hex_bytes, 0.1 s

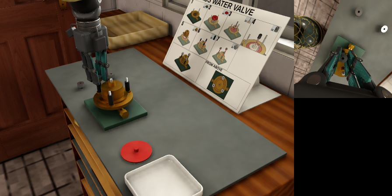R -167 405 779, 1 100 0, 74 -1 67, 20. Camera 1405, -2 53 85, 100 5 0

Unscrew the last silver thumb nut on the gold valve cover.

7FF8008007FC802567E73
